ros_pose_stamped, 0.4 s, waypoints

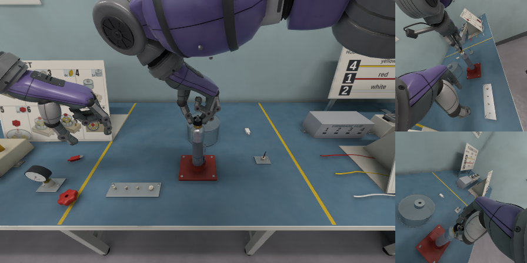R 506 0 207, 1 1 -100, 25 -97 -1, 17, tips 15 30 124, 23 62 126, 6 62 125, -10 43 55. L 450 235 203, 0 1 -100, -49 87 0, 32, tips 15 -14 124, 15 -79 126, 6 -44 74, -10 -40 65. Base. Head 0 40. Camera 202 0 420, 77 0 -64, 0 -100 0
right_pose: {position: {x: 0.5065, y: 0.0005, z: 0.2074}, orientation: {x: -0.992, y: -0.124, z: -0.003, w: 0.004}}
right_gripper: {position: 0.0171}
right_thumb: {thumb_x: 0.0146, thumb_y: 0.0303, thumb_z: 0.1239}
right_index: {index_x: 0.0235, index_y: 0.0624, index_z: 0.1257}
right_middle: {middle_x: 0.0064, middle_y: 0.0623, middle_z: 0.1252}
right_ring: {ring_x: -0.0099, ring_y: 0.0427, ring_z: 0.0553}
left_pose: {position: {x: 0.4503, y: 0.2354, z: 0.2028}, orientation: {x: -0.253, y: 0.967, z: 0.003, w: 0.001}}
left_gripper: {position: 0.0320}
left_thumb: {thumb_x: 0.0147, thumb_y: -0.0143, thumb_z: 0.1244}
left_index: {index_x: 0.0150, index_y: -0.0791, index_z: 0.1256}
left_middle: {middle_x: 0.0060, middle_y: -0.0435, middle_z: 0.0743}
left_ring: {ring_x: -0.0098, ring_y: -0.0401, ring_z: 0.0655}
base: {forward: 0.0000, left: 0.0000, turn_left: 0.000}
head: {pan: 0.002, tilt: 0.699}

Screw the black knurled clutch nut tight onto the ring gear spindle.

right_pose: {position: {x: 0.5064, y: -0.0003, z: 0.2075}, orientation: {x: -0.997, y: -0.080, z: -0.001, w: 0.004}}
right_gripper: {position: 0.0031}
right_thumb: {thumb_x: 0.0207, thumb_y: 0.0591, thumb_z: 0.1119}
right_index: {index_x: 0.0210, index_y: 0.0479, index_z: 0.1206}
right_middle: {middle_x: 0.0056, middle_y: 0.0485, middle_z: 0.1191}
right_ring: {ring_x: -0.0099, ring_y: 0.0419, ring_z: 0.0558}
left_pose: {position: {x: 0.4505, y: 0.2356, z: 0.2026}, orientation: {x: -0.254, y: 0.967, z: 0.003, w: 0.001}}
left_gripper: {position: 0.0321}
left_thumb: {thumb_x: 0.0144, thumb_y: -0.0146, thumb_z: 0.1245}
left_index: {index_x: 0.0148, index_y: -0.0792, index_z: 0.1256}
left_middle: {middle_x: 0.0060, middle_y: -0.0435, middle_z: 0.0744}
left_ring: {ring_x: -0.0098, ring_y: -0.0401, ring_z: 0.0656}
base: {forward: 0.0007, left: 0.0001, turn_left: 0.000}
head: {pan: 0.000, tilt: 0.699}
